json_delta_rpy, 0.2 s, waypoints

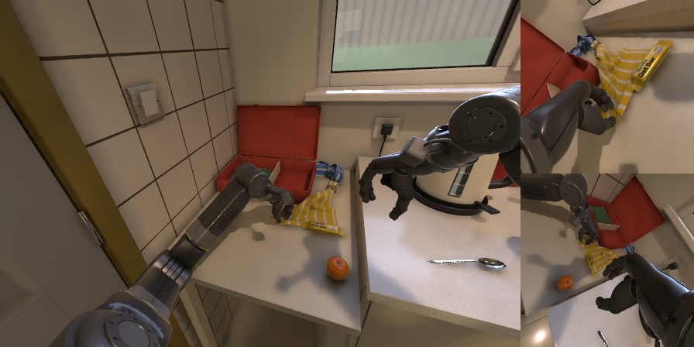R 514 142 1051, 0 0 -100, 43 90 0, 46, tips 15 17 124, 24 77 125, 6 78 125, -10 40 66, -21 39 60. L 524 411 856, 0 1 -100, -100 0 0, 16, tips 15 -31 124, 24 -62 126, 6 -62 125, -10 -40 66, -22 -39 60. Base. Head 44 26. Camera 113 66 1338, 60 63 -50, 69 -72 -7

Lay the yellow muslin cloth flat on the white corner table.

{"right": {"position": {"x": 0.0, "y": 0.1, "z": -0.1}, "thumb": {"thumb_x": 0.0, "thumb_y": 0.1, "thumb_z": 0.0}, "index": {"index_x": 0.0, "index_y": -0.2, "index_z": 0.0}, "middle": {"middle_x": 0.0, "middle_y": -0.1, "middle_z": 0.0}, "little": {"little_x": 0.3, "little_y": 0.0, "little_z": 0.1}}, "left": {"position": {"x": -6.0, "y": 1.9, "z": -2.5}, "rotation": {"roll": -0.2, "pitch": 0.6, "yaw": 5.5}, "thumb": {"thumb_x": -0.1, "thumb_y": -0.2, "thumb_z": 0.0}, "index": {"index_x": -0.6, "index_y": 0.8, "index_z": -0.4}, "middle": {"middle_x": 0.0, "middle_y": -0.8, "middle_z": 0.4}, "ring": {"ring_x": 0.2, "ring_y": -0.1, "ring_z": -0.3}, "little": {"little_x": 1.0, "little_y": -0.1, "little_z": -0.1}}, "head": {"pan": -0.2, "tilt": 0.0}}
